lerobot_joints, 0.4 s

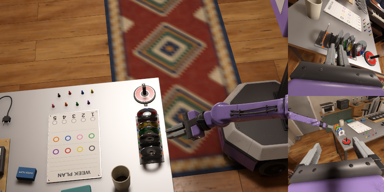R joints 130 58 38 121 34 -25 70, 479 -71 298, 29 92 -26, 95 -29 4, 94. L joints 48 82 103 99 11 16 85, 582 454 87, 85 -5 -52, 9 -96 25, 12. Torso joints 770. Camera 693 1364 1602, -2 -58 -81, -100 9 -4
{"right_j1.pos": 129.8, "right_j2.pos": 58.5, "right_j3.pos": 38.3, "right_j4.pos": 120.6, "right_j5.pos": 33.7, "right_j6.pos": -25.1, "right_j7.pos": 69.8, "right_grip.pos": 100, "left_j1.pos": 48.0, "left_j2.pos": 82.1, "left_j3.pos": 103.4, "left_j4.pos": 98.5, "left_j5.pos": 10.6, "left_j6.pos": 15.9, "left_j7.pos": 85.2, "left_grip.pos": 12, "t1.pos": 770.4}

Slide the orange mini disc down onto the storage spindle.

{"right_j1.pos": 129.8, "right_j2.pos": 58.4, "right_j3.pos": 38.3, "right_j4.pos": 120.4, "right_j5.pos": 33.7, "right_j6.pos": -25.2, "right_j7.pos": 69.8, "right_grip.pos": 100, "left_j1.pos": 60.6, "left_j2.pos": 77.3, "left_j3.pos": 92.5, "left_j4.pos": 87.0, "left_j5.pos": 37.1, "left_j6.pos": 15.4, "left_j7.pos": 45.8, "left_grip.pos": 12, "t1.pos": 770.4}
